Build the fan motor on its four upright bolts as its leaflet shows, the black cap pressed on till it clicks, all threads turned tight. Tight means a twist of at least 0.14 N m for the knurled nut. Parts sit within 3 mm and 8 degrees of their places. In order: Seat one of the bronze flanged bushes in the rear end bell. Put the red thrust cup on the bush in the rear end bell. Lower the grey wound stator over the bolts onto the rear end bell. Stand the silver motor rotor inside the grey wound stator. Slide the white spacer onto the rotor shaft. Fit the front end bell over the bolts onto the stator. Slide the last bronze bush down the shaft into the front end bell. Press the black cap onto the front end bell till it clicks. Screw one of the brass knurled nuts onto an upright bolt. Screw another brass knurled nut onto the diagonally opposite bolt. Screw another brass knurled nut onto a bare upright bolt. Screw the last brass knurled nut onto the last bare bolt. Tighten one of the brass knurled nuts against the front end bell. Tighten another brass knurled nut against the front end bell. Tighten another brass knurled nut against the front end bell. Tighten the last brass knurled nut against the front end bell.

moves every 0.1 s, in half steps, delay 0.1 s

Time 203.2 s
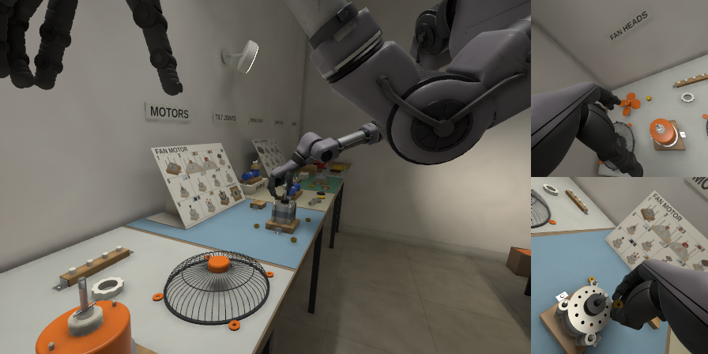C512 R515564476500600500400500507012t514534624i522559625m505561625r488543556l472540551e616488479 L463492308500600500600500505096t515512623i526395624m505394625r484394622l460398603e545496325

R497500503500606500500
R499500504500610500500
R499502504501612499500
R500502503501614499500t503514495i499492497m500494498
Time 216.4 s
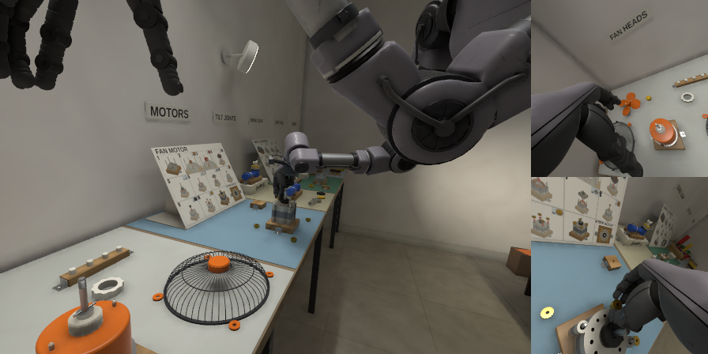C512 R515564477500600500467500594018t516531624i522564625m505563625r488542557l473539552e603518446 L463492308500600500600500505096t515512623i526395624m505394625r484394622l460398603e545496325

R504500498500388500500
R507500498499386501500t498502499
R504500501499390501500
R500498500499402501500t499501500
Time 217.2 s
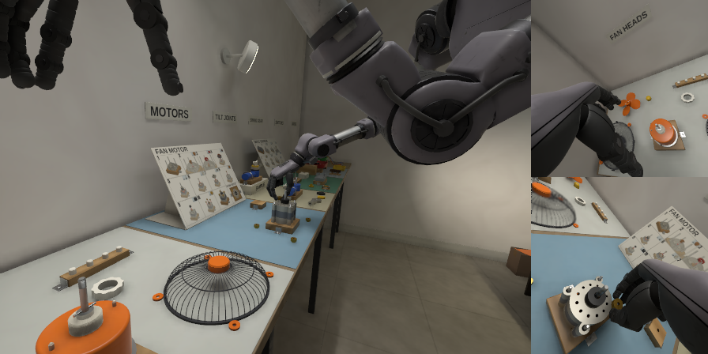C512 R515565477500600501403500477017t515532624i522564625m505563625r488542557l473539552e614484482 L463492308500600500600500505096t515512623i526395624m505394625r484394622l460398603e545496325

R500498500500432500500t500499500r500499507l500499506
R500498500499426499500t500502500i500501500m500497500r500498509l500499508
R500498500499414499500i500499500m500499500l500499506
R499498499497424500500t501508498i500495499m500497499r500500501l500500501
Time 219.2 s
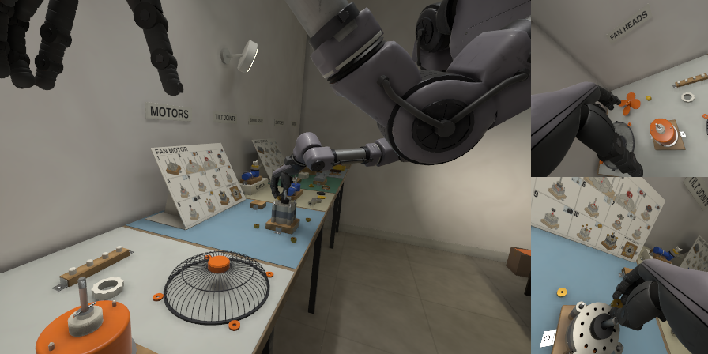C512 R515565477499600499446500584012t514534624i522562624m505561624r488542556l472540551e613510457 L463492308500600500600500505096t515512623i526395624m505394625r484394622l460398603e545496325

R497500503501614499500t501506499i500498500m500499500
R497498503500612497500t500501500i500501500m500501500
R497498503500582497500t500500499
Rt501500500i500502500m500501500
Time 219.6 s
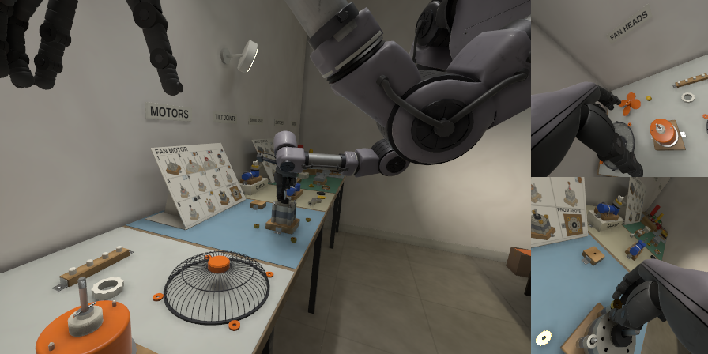C512 R515564477498600500517501599014t514532624i522561625m505561625r488542556l472540551e593520441 L463492308500600500600500505096t515512623i526395624m505394625r484394622l460398603e545496325

R503500500500474497500m500501500
R501500499500422497500t501501500i500501500
R503502500501398499500i500499500
R503502500500388500500t500501499
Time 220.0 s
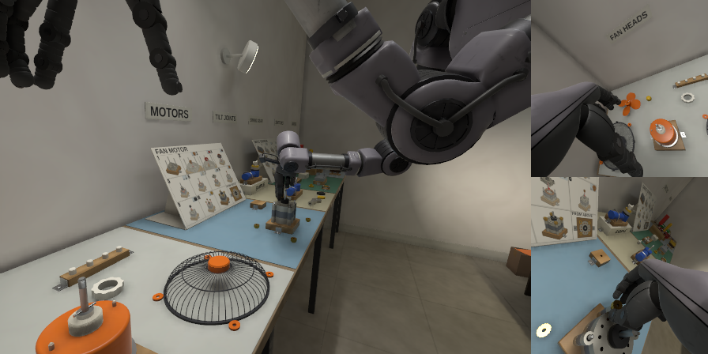C512 R514564477500600500494500600017t515531624i522563625m505563625r488542556l472540551e595519442 L463492308500600500600500505096t515512623i526395624m505394625r484394622l460398603e545496325

R503500500500388500500
R503500500500386500500
R506502500500388500500t498502499
R504500501499386499500t498502499
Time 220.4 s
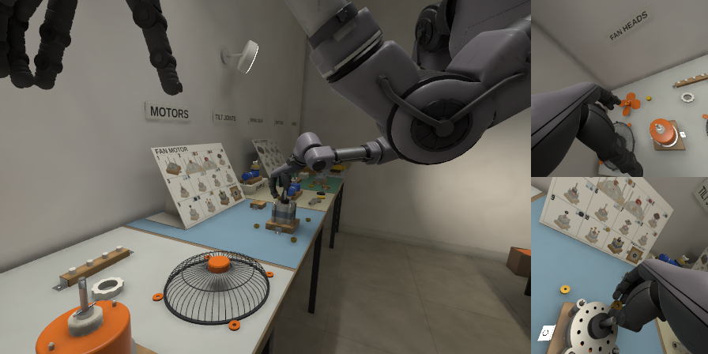C512 R515565477500600501422500562016t516531624i522562625m505563625r488542556l472540551e614508459 L463492308500600500600500505096t515512623i526395624m505394625r484394622l460398603e545496325

R500498500497398500500
R500498500497410500500
R501500501497422500500
R500500503499426501500
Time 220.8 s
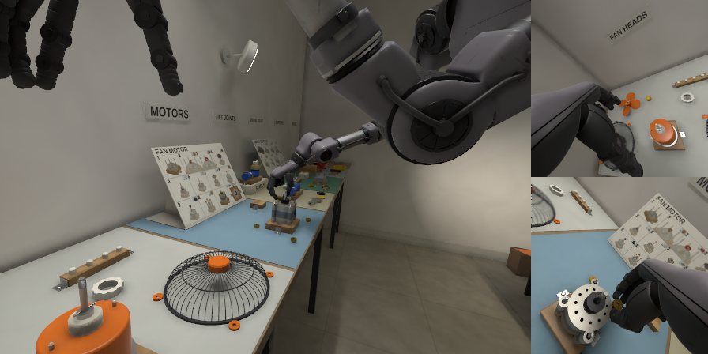C512 R515565476500600501400500503016t514532623i522562625m505563625r488542556l472540551e616488479 L463492308500600500600500505096t515512623i526395624m505394625r484394622l460398603e545496325

R500498503500428500500
R500498503499432499500t500501501
R500498503499428499500t501497501i500501500m500498500r500498510l501498509
R500498500499418499500t501499500m500500501
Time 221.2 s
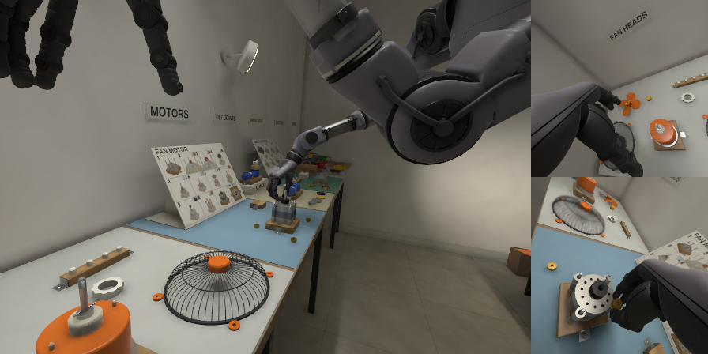C512 R515565477500600501413501451016t514532623i522563625m505563625r488542556l472540551e607478486 L463492308500600500600500505096t515512623i526395624m505394625r484394622l460398603e545496325

R500498497499418499500t501505498i500496499m500498499r500499507l500499505
R500498497497446500500t501512497i499493499m500495498r500501498l500501498
R501498499497486500500t501512496i499493498r500500497l500500497
R500498500499534499500t501512497r500500497l500500498
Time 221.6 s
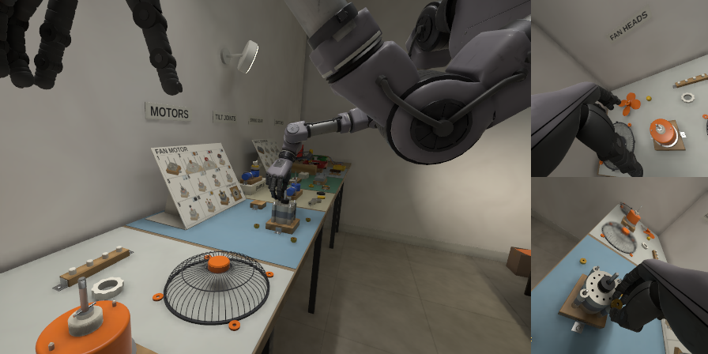C512 R515565477499600501449500414013t515533623i522562625m505561624r489541563l473538557e598485483 L463492308500600500600500505096t515512623i526395624m505394625r484394622l460398603e545496325

R500500500500572497500i500494498m500495498r500500497l500500498
R500500500500582500500l500500498
R499500499500576503500m500494498r500501497l500500498
R499500499499568501500r500501497l500501498
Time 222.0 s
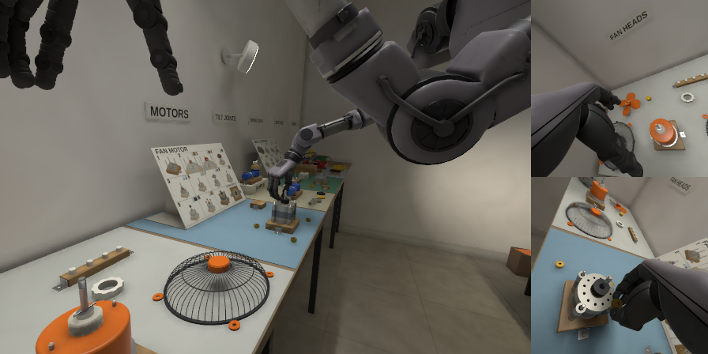C512 R515565477501600501415501448012t515534623i522562625m505561624r488541559l473538554e605478486 L463492308500600500600500505096t515512623i526395624m505394625r484394622l460398603e545496325

R500500497499570501500
R499500499501574501500
R499500499501578501500r500501499l500501498
R497500500501586501500
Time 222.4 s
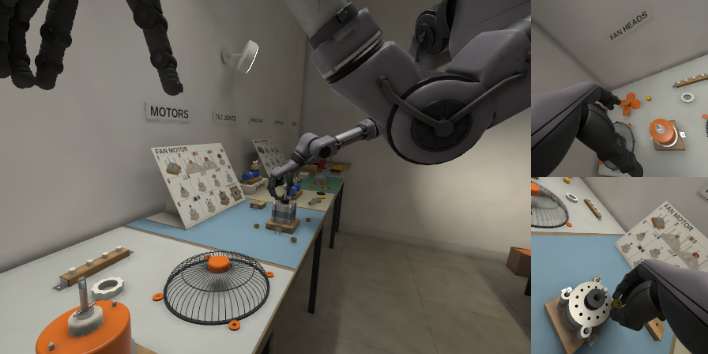C512 R515565477500600500400500498012t514534623i522561625m505561625r488542557l472539553e615485481 L463492308500600500600500505096t515512623i526395624m505394625r484394622l460398603e545496325

R496500502500600500500
R496500502500610500500
R497498503501612501500
R497500503503612500500
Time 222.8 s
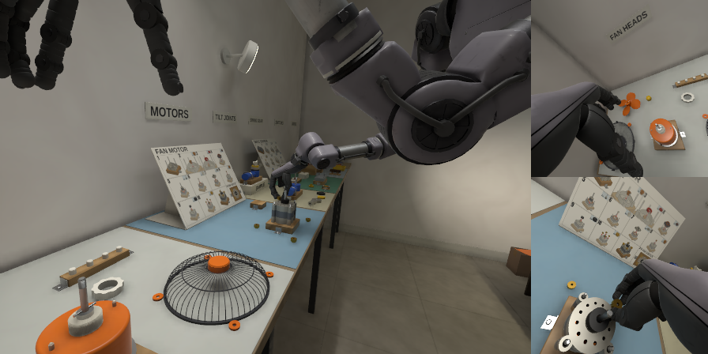C512 R515565476500600499425500567012t515534624i522561625m505561625r488543556l472540551e616504465 L463492308500600500600500505096t515512623i526395624m505394625r484394622l460398603e545496325

R497500503501614499500
R497498503500614497500t501507498i500498499m500498499
R499500504500612497500t500501500i500501500m500500501
R500498503501592499500t501500500m500501500
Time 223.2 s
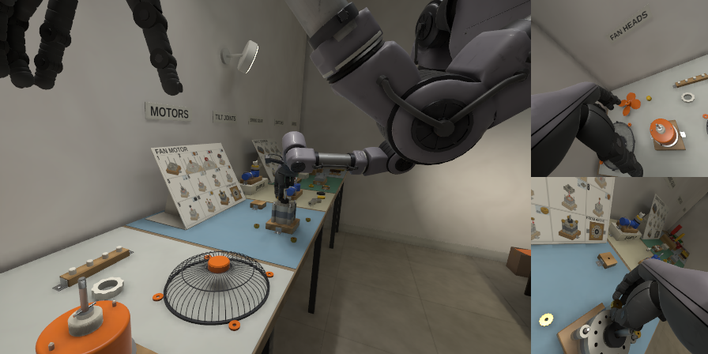C512 R515565477499600499489501599013t514533624i522561624m505560624r488543556l472540551e600518444 L463492308500600500600500505096t515512623i526395624m505394625r484394622l460398603e545496325

R500498500503548497500i500501500m500501500
Rt501500499i500502500m500501499
hold
R499500501499500499500
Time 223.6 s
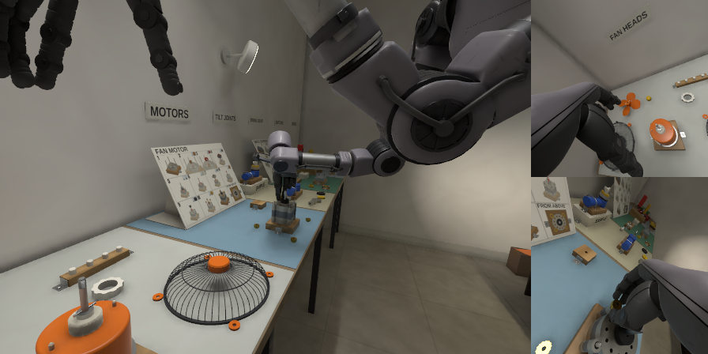C512 R515564477499600501531499595016t515531624i522563624m505562625r488543556l472540551e588520439 L463492308500600500600500505096t515512623i526395624m505394625r484394622l460398603e545496325

Ri500499500
hold
R501500501500480500500t500501500
R501500501500436500500
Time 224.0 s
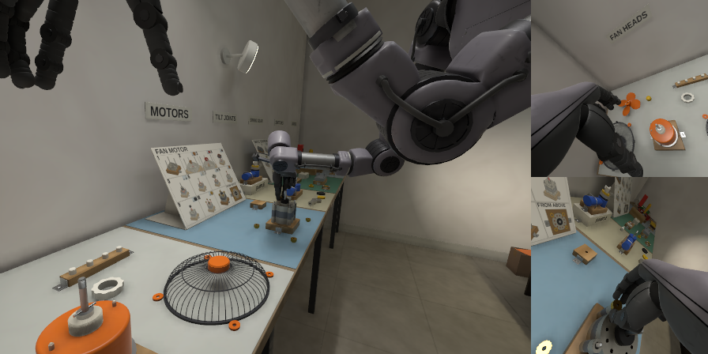C512 R514564477500600500529500596016t515531623i522562624m505562624r488543556l472540551e588520439 L463492308500600500600500505096t515512623i526395624m505394625r484394622l460398603e545496325

R503502500500402500500
R504502498500390500500
R503500500500386500500
R503498500500386500500t499501500
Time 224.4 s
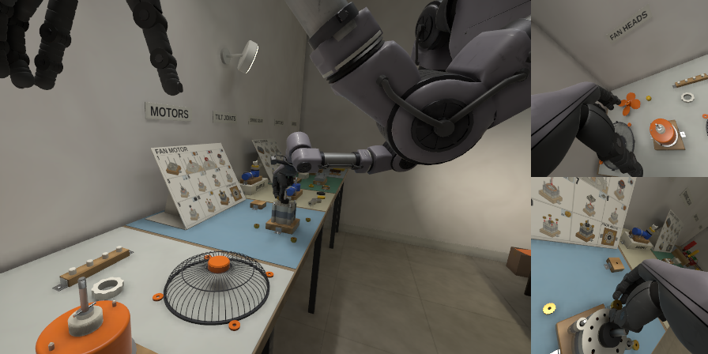C512 R514564477500600500460500592016t516531624i522562624m505563624r488543556l472540551e604517447 L463492308500600500600500505096t515512623i526395624m505394625r484394622l460398603e545496325

R506500500499386501500
R504500498499386501500
R500498500499394501500
R501498499499410501500
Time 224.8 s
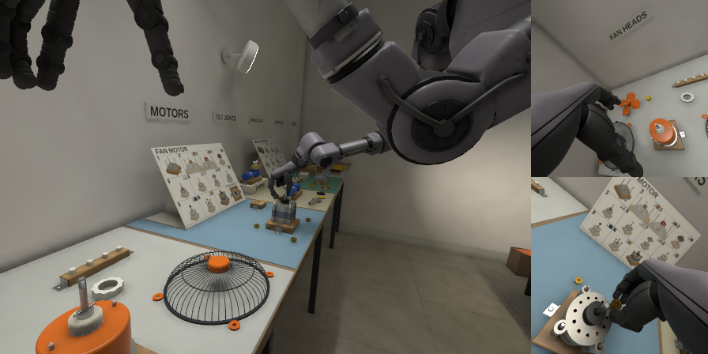C512 R515565477501600501408500540016t514531624i522563625m505563624r488543556l472540551e617499470 L463492308500600500600500505096t515512623i526395624m505394625r484394622l460398603e545496325

R503500500497420500500
R501500501497426500500
R500500503497430500500
R500500503500432500500
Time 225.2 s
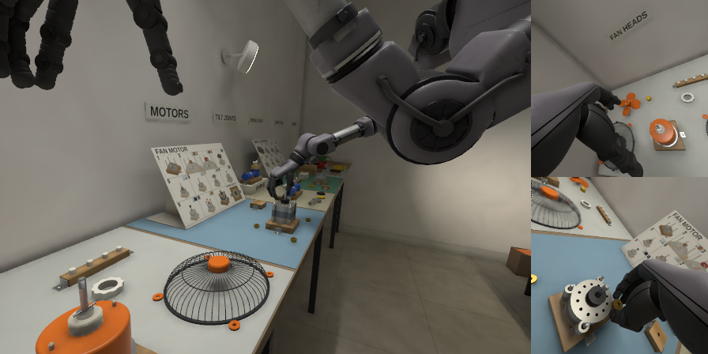C512 R515565477500600501404500472016t514532624i522563625m505563624r488543556l472540551e613482483 L463492308500600500600500505096t515512623i526395624m505394625r484394622l460398603e545496325

R500498503500430500500t501500501i500502501m500499501r500497510l501498509
R500498500499420499500t501499501m500501501
R500498500499414499500t501504499i500498499m500499499r500498507l500499506
R501498496499436499500t501510497i500494498m500496498r500501499l500500499
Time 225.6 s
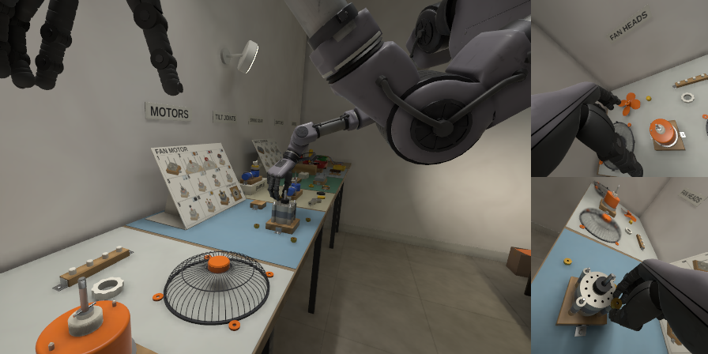C512 R515565477499600501433500426018t515531624i522565626m505563625r489540565l473538559e603480486 L463492308500600500600500505096t515512623i526395624m505394625r484394622l460398603e545496325

R501498496499472499500t501515495i499491497m500493497r500500497
R501500499499520499500i499494499r500500497l500500498
R500502500500562497500r500500497l500500498
R500502500501580499500t502513496l500500498
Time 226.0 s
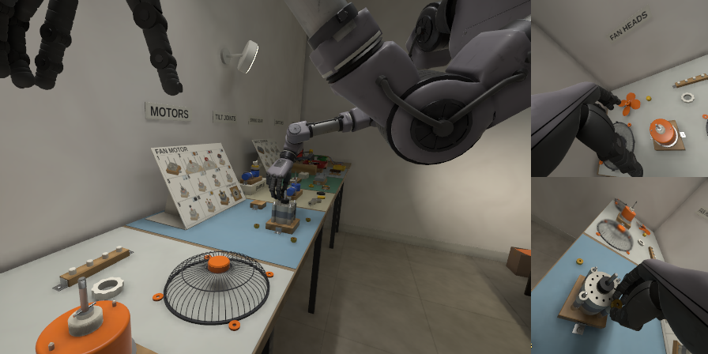C512 R515565477500600501437500422012t515534623i522561625m505561624r489540562l473538557e599483484 L463492308500600500600500505096t515512623i526395624m505394625r484394622l460398603e545496325

R500500500500578500500r500500497l500500498
R500500500499572501500r500501497l500500498
R499500499500570503500
R499500499500572503500i500494498r500501498l500501498
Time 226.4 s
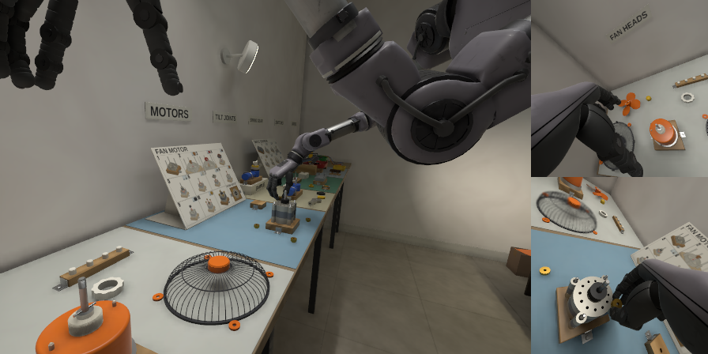C512 R515564477501600500406501467012t515534623i522562625m505561624r488541558l473538554e609479486 L463492308500600500600500505096t515512623i526395624m505394625r484394622l460398603e545496325

R499500499501576501500
R497500500501584501500m500494498r500501498l500501498
R497500500501596501500
R497500500501608501500
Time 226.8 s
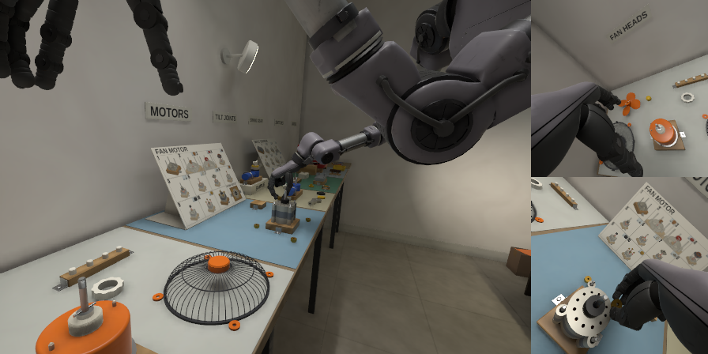C512 R515564477500600500401500517012t515534624i522561625m505561624r488542557l473539552e617491476 L463492308500600500600500505096t515512623i526395624m505394625r484394622l460398603e545496325

R496500502500612500500r500501500l500501499
R497500503500614500500
R497500503501612499500
R497500503501610499500t501509497i500497499m500497499
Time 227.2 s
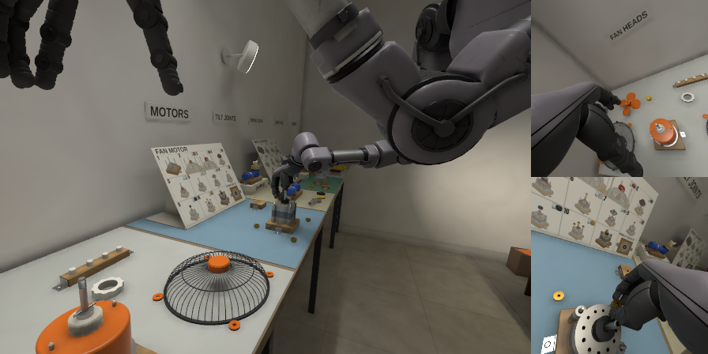C512 R515564477499600499453500589012t515534624i522561625m505560624r488543556l472540551e612512455 L463492308500600500600500505096t515512623i526395624m505394625r484394622l460398603e545496325

R497500503500614497500t500503499i500499500m500499500
R499500501500602497500t501500500i500501500m500501500
R499500501500562497500t501500500m500501500
R500500500500508497500t501500500i500502500m500501500
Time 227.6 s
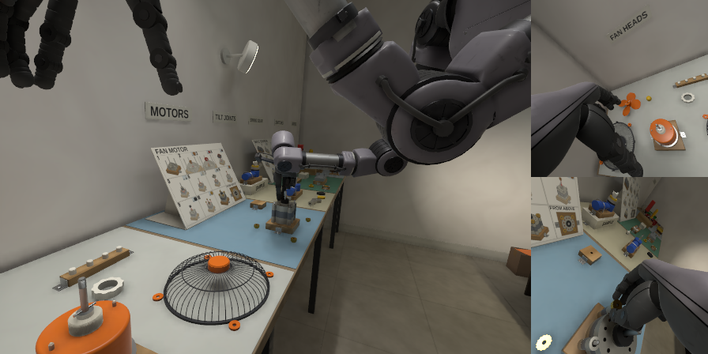C512 R514564477498600500528501596015t515532624i522562625m505562625r488543556l472540551e591520440 L463492308500600500600500505096t515512623i526395624m505394625r484394622l460398603e545496325

R501502501501452499500
R501502501501410499500
R503500500501392499500m500500499
R503500500500388500500i500499500
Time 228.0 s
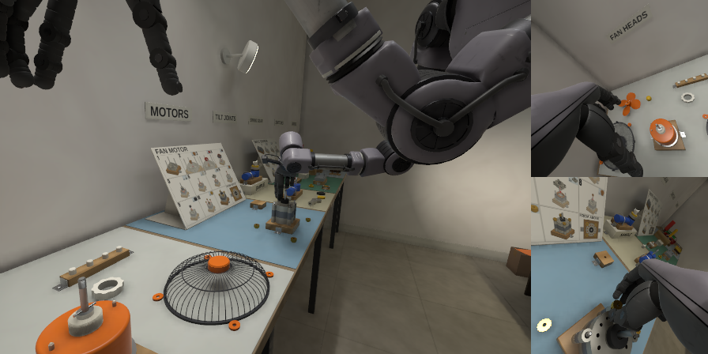C512 R514565477500600500496500600017t516531624i522563625m505562625r488543556l472540551e597519443 L463492308500600500600500505096t515512623i526395624m505394625r484394622l460398603e545496325

R503500500500386500500
R503500500500388500500
R506500500497388500500t497500499
R504500501497392500500
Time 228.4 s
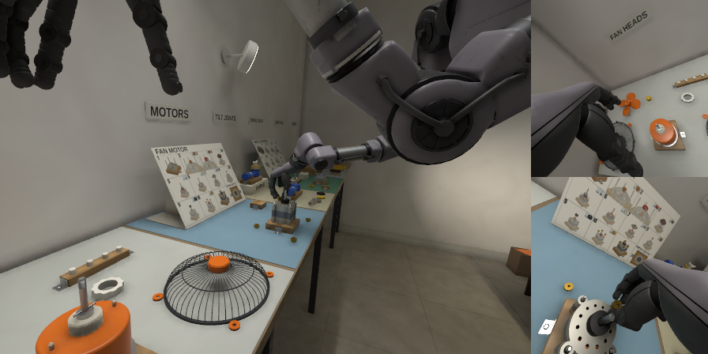C512 R515565477500600501417500556016t516531624i522562625m505562624r488543556l472540551e615506461 L463492308500600500600500505096t515512623i526395624m505394625r484394622l460398603e545496325

R501498501499402501500
R500498500499414501500t501500500
R501500501497422500500t501500500
R500500503499426499500
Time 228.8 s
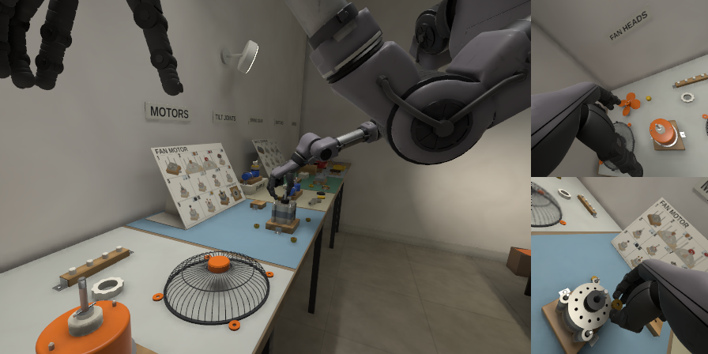C512 R515565477500600501400500497016t514531623i522563625m505562624r488543556l472540551e615487480 L463492308500600500600500505096t515512623i526395624m505394625r484394622l460398603e545496325

R500498503500432500500
R501500501500432500500t500499501i500501501m500502502r500497510l501498509
R501498501499424499500t500502501m500498502
R500496500499416499500t500503501i500501500m500502501
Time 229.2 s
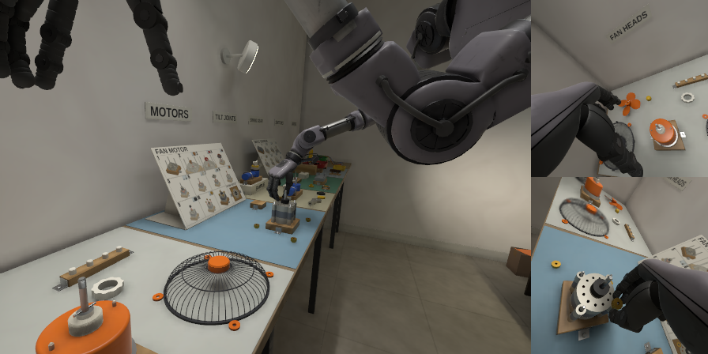C512 R515565477500600502419501441018t515531624i522564626m505564625r489541561l473538555e606478486 L463492308500600500600500505096t515512623i526395624m505394625r484394622l460398603e545496325

R499496499497426500500t500501499i500497499m500499499l500500502
R498498496497460500500t500505498i500494498m500497498r500500499l500500499
R500500497499506499500t501513496i499491498m500492498r500500497l500500497
R501500501500552497500t501515496i499491498m500493498
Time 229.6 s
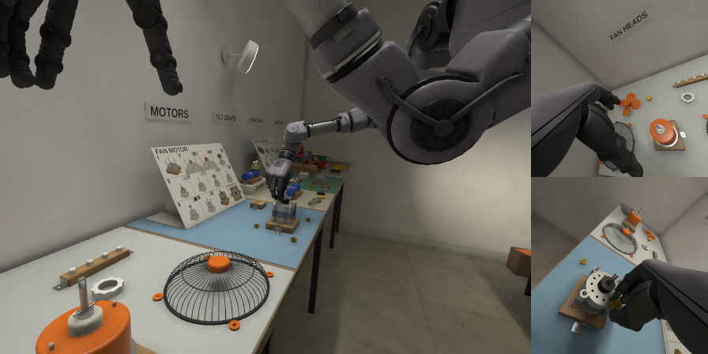C512 R515564477499600500448500414014t515532624i522561625m505562624r489540565l473538559e598485483 L463492308500600500600500505096t515512623i526395624m505394625r484394622l460398603e545496325

R501500501501578499500i499493498r500500497l500500498
R500502500500580500500t502513496m500494498r500500497l500500498
R500500500499574501500i499492497l500500498
R499500499500568503500r500500497l500500498
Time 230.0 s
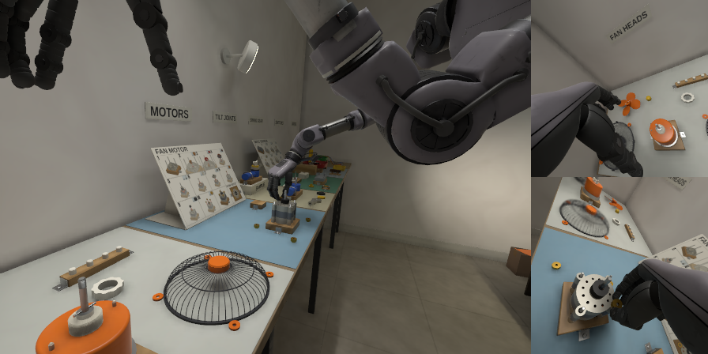C512 R515565477501600500412501452012t514534624i522561625m505561625r489540561l473538556e606478486 L463492308500600500600500505096t515512623i526395624m505394625r484394622l460398603e545496325

R499500499500572503500
R499500499500576503500r500501497l500501498
R499500499501580501500
R499500499500590500500
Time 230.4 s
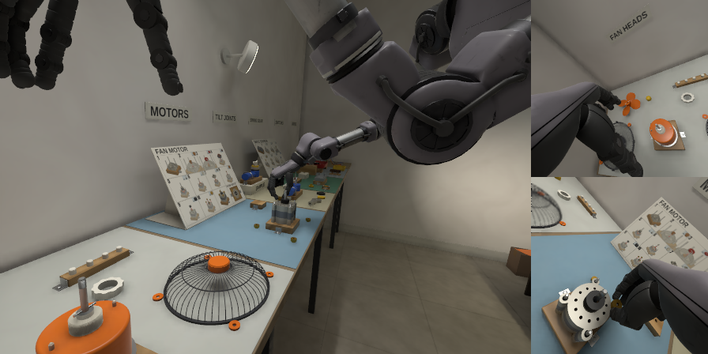C512 R515564477500600500400500504012t515534624i522561625m505560625r488541558l473538554e615486480 L463492308500600500600500505096t515512623i526395624m505394625r484394622l460398603e545496325

R497500500500604500500t503513496m500494497r500501499l500501498
R497500503501610501500
R499500501501614501500
R499500501501616499500i499493498m500495498r500501499l500501499
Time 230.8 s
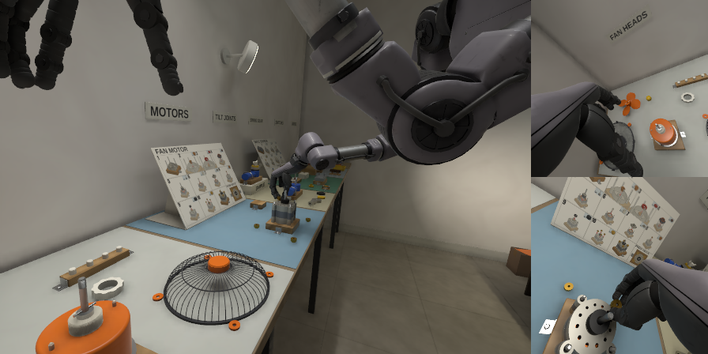C512 R515565477499600500431500572012t516533624i522561625m505560624r488542557l472539551e616505463 L463492308500600500600500505096t515512623i526395624m505394625r484394622l460398603e545496325

R497500503500614497500t501512496i499494498m500496498
R497500503500612497500t500505499i500497500m500499500
R499500501501608499500t501500500i500501500m500501500r500499501l500499501
R499498501501574499500t501500500
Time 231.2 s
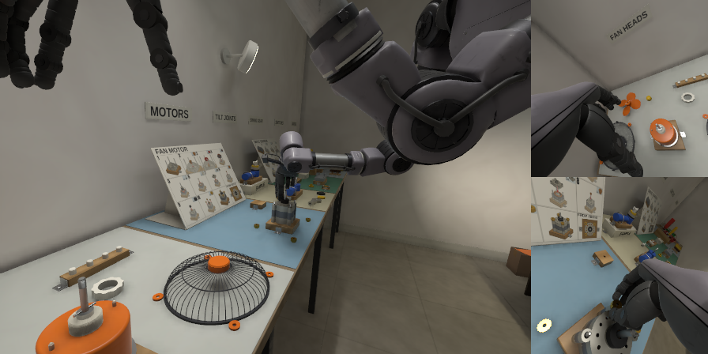C512 R515564477499600500508501600013t515532624i522560625m505560625r488543556l472540551e598519443 L463492308500600500600500505096t515512623i526395624m505394625r484394622l460398603e545496325

R500500500500530497500t501500500i500502500m500501500
Ri500502500
Rt500499500m500501500
R500500500501498499500
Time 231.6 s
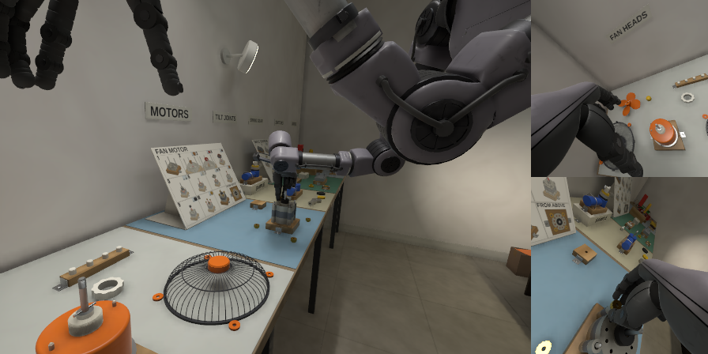C512 R515564477499600500531500595016t516531625i522563625m505561625r488542557l472539552e588520439 L463492308500600500600500505096t515512623i526395624m505394625r484394622l460398603e545496325

R500500500500464500500t500499499
R500500500500418500500
R504502501500392500500
R503500500500390500500r500500501
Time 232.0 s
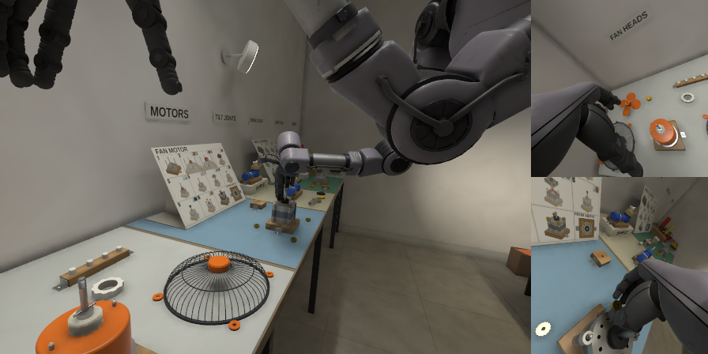C512 R515565477500600500492500600018t516530624i522563625m505562625r488542557l472539552e596519442 L463492308500600500600500505096t515512623i526395624m505394625r484394622l460398603e545496325

R501498499500386500500
R503500497500388500500t499500501
R505502497499388501500t498500501
R504500498499390501500
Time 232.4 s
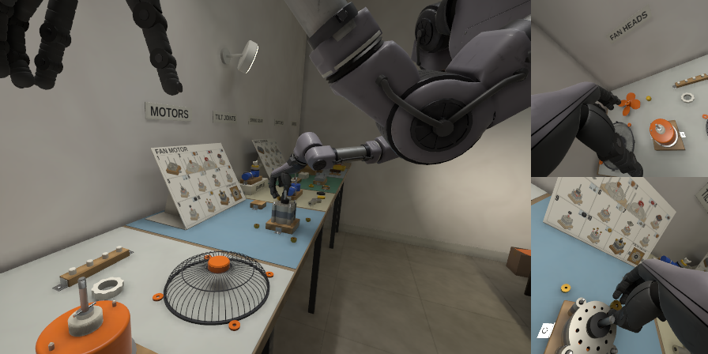C512 R515565477501600501420500560018t516530624i522563625m505562625r488542558l472539552e614508460 L463492308500600500600500505096t515512623i526395624m505394625r484394622l460398603e545496325

R500498500499400501500t499500500m500501500r500499503l500499503
R500498500497414500500
R501500501497422500500i500501500r500499504l500499504
R501500501499428499500t500499500m500501500r500499504l500499504
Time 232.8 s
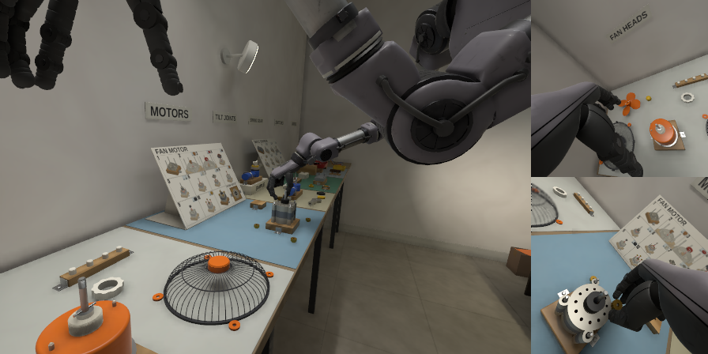C512 R515565476500600501400500500018t515530625i522563625m505563625r488541560l473538554e616488479 L463492308500600500600500505096t515512623i526395624m505394625r484394622l460398603e545496325

R501500501500430500500r500499504l500499504
R499498501500430500500t500501500r500500504l500500503
R500498503499426499500t500505500i500497501m500497501l500500502
R500496500499418499500m500496501
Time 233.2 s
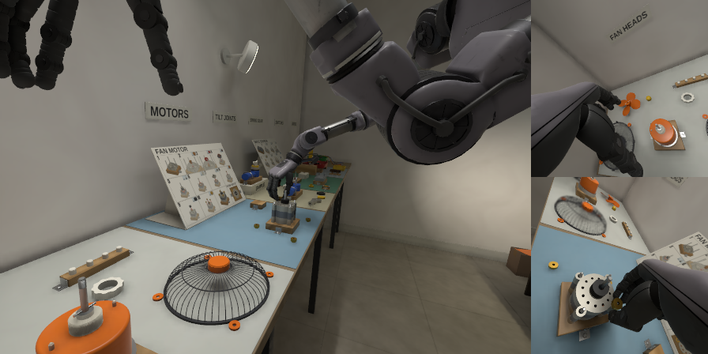C512 R515565477500600502417501444019t515530625i522564625m505564625r489540565l473538559e607479486 L463492308500600500600500505096t515512623i526395624m505394625r484394622l460398603e545496325

R500496497497420500500t500502500i500499500m500498500
R500498497497452500500t500503499i500498499r500500499l500500499
R500500497499492499500t501509497i500497498m500498498r500500497l500500498
R500502500500538497500t501512496i500495498m500497498l500500497
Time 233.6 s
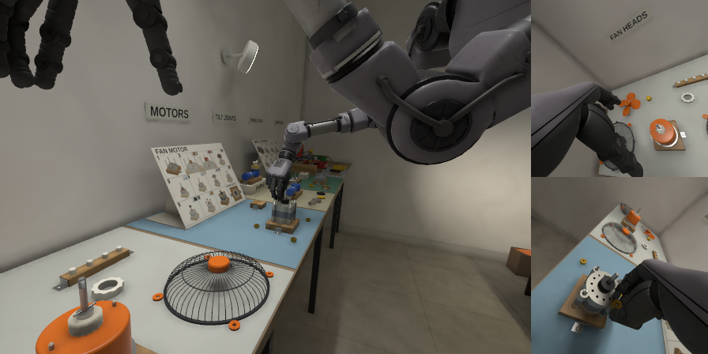C512 R515565477499600501448500414015t515532625i522563626m505562625r489540566l473537559e598485483 L463492308500600500600500505096t515512623i526395624m505394625r484394622l460398603e545496325

R500502500501574499500t501507498i500498499m500498499r500500497
R501500499500582500500t501507498i500497499m500497499r500500497l500500498
R499500499499574501500t501508498i500496499l500500498
R499500499500570503500t501509497i500495499m500495498r500500497l500500498
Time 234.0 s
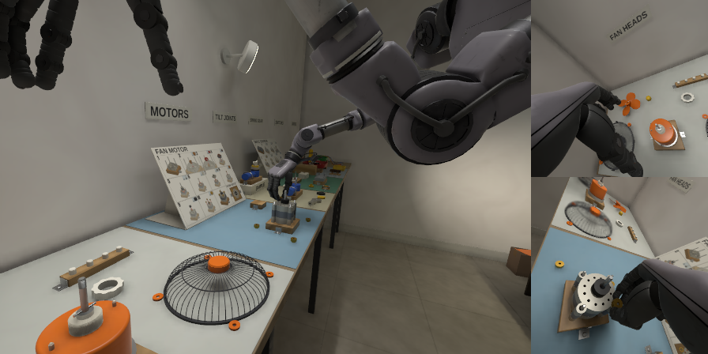C512 R516565477501600501418501443013t515534624i522562625m505562625r489540562l473537556e605479486 L463492308500600500600500505096t515512623i526395624m505394625r484394622l460398603e545496325

R499500499500570503500t501512496i500494498m500494497l500500498
R499500499500574503500r500501497l500501498
R497498500500578503500t502513496i499493498m500494498r500501497l500501498
R497498500501586501500l500501498
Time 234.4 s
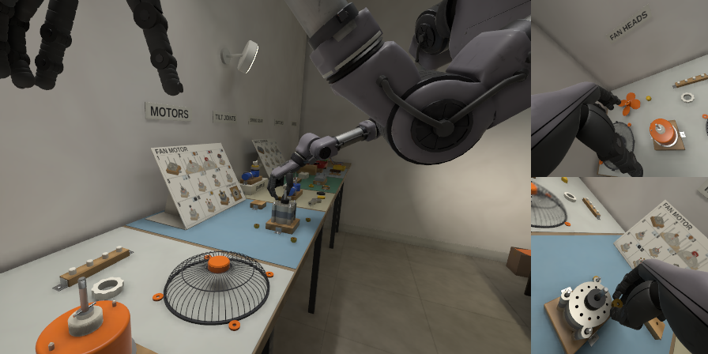C512 R515565477500600500400500500012t515535624i522561625m505562624r488541558l473538553e615485481 L463492308500600500600500505096t515512623i526395624m505394625r484394622l460398603e545496325

R496500502500600500500
R496500502500610500500m500493497r500501499l500501499
R497498503501612501500
R497498503503612500500
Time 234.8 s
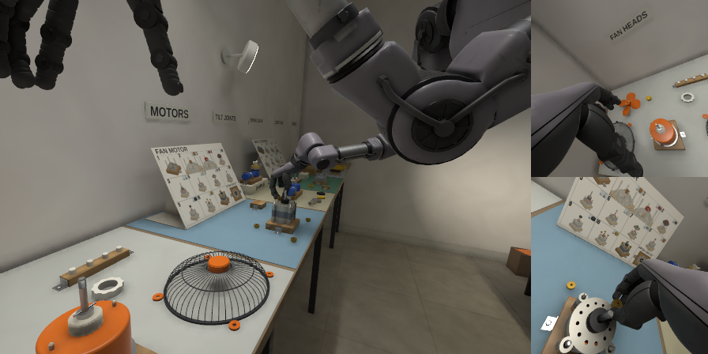C512 R515565476500600499427500568012t515534624i522561625m505561625r488542556l472539552e616504464 L463492308500600500600500505096t515512623i526395624m505394625r484394622l460398603e545496325

R497500503501614499500
R497500503500612497500t500507498i500497499m500498499
R499498504500612497500t500501500i500501500m500501500
R500498503503584497500t500499500
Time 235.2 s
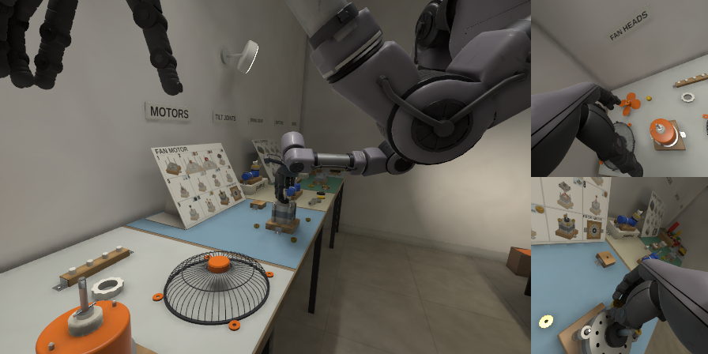C512 R514565477499600499503501600013t515533624i522561625m505561625r488542556l472539552e599519444 L463492308500600500600500505096t515512623i526395624m505394625r484394622l460398603e545496325

R500498503503540497500i500501500m500501500
R501500501500486497500t501500500i500501500
R501502501499432499500t501500500i500502500m500501500
R501502501500398500500t501499500
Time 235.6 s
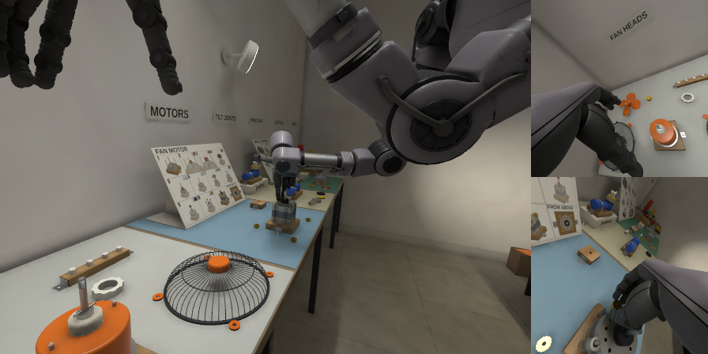C512 R514564477500600500517500598016t515532624i522562625m505562625r488542556l472539552e590520439 L463492308500600500600500505096t515512623i526395624m505394625r484394622l460398603e545496325

R503500500500388500500t500499499i500501500
R503500500500386500500i500499500
R503500500500388500500
R504500498500386500500
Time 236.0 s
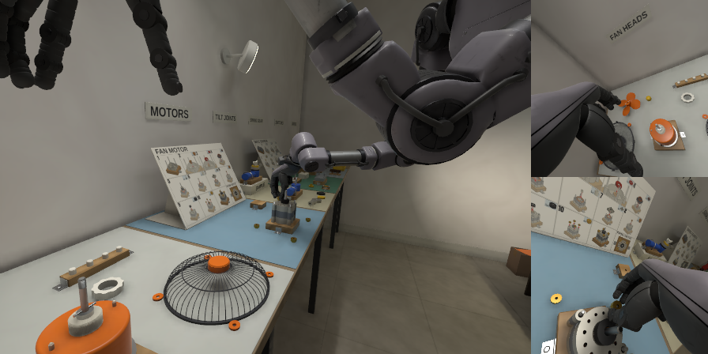C512 R514565477500600500449500586017t517531624i522564625m505563625r488542556l472539552e610514452 L463492308500600500600500505096t515512623i526395624m505394625r484394622l460398603e545496325

R506500500499386501500t497500500
R503498500499396501500r500500501
R500498500499408501500t500500501
R500500500497418500500t501500500
